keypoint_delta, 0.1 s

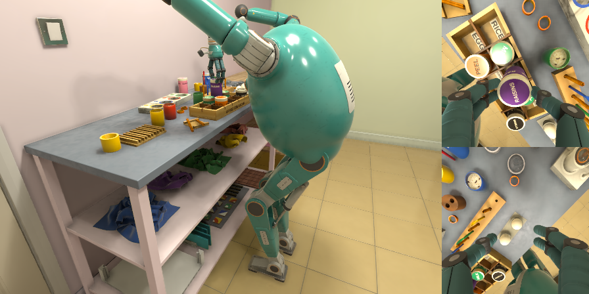R 116 123 1517, 1 100 1, 97 -1 24, 60, tips 0 -39 145, 12 38 146, -12 38 147. L -29 186 1177, 0 100 0, -47 0 88, 48, tips 0 33 145, 12 -32 147, -12 -33 147. Base. Camera 1167, -1 41 91, 100 3 0

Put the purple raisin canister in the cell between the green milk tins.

R500500500t500500500i500500500m500501500 L500502500507501487493501513t500483496i500514497m500515497 B500500500
